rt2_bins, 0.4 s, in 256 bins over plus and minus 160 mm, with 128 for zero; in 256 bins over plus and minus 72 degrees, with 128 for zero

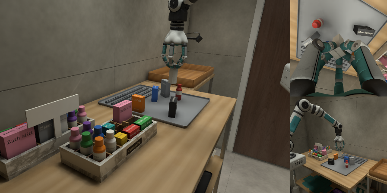R 565 -197 200, -1 -1 -100, 65 76 -1, 23, tips 0 -22 147, 18 -6 146, 9 16 146, -10 16 146, -20 -6 146. Base. Camera 377 707 354, 32 -89 -32, -94 -35 5

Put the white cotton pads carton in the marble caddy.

0 152 215 132 128 128 142 243 128 129 127 127 127 127 129 129 128 128 128 128 128 129 127 128 128 128
